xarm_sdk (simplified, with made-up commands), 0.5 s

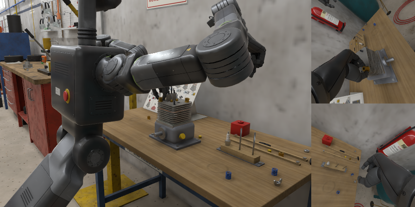R 411 -377 1114, 0 0 -100, 97 -26 0, 15, tips 15 26 124, 15 68 125, 6 43 74, -10 41 66, -21 40 59. L 369 33 967, 25 8 -97, -26 97 1, 7, tips 15 -31 124, 15 -63 125, 6 -44 74, -10 -40 66, -21 -39 59. Base. Camera -352 -892 1233, 58 78 -24, 80 -60 -1
right.set_servo_cartesian([411.5, -376.9, 1113.9, 179.9, -0.3, 74.9])
right.set_gripper_position(128)
right.move_thumb(14.6, 25.9, 124.0)
right.move_index(15.0, 67.7, 125.2)
right.move_middle(6.4, 43.2, 74.2)
right.move_ring(-9.7, 40.6, 65.6)
right.move_little(-21.0, 39.5, 59.2)
left.set_servo_cartesian([369.5, 33.1, 967.5, 179.2, 14.9, -165.1])
left.set_gripper_position(64)
left.move_thumb(15.1, -31.0, 124.4)
left.move_index(15.3, -62.9, 125.4)
left.move_middle(6.0, -43.7, 73.5)
left.move_ring(-9.6, -39.8, 66.3)
left.move_little(-21.3, -39.3, 58.9)
base.move(0.0, 0.0, 0.0)

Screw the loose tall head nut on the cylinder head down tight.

right.set_servo_cartesian([412.1, -376.8, 1113.4, 179.9, -0.2, 74.9])
right.move_thumb(14.7, 25.8, 124.0)
right.move_index(14.8, 67.3, 125.2)
right.move_middle(6.3, 43.3, 74.5)
right.move_ring(-9.7, 40.5, 65.7)
right.move_little(-20.7, 39.5, 59.3)
left.set_servo_cartesian([370.9, 32.8, 966.3, 179.6, 14.8, -166.7])
left.set_gripper_position(0)
left.move_thumb(16.2, -48.3, 118.3)
left.move_index(17.7, -46.2, 119.6)
left.move_middle(6.1, -43.6, 70.5)
left.move_ring(-9.6, -40.1, 62.5)
left.move_little(-20.8, -39.4, 55.9)
base.move(-0.1, 0.1, 0.0)
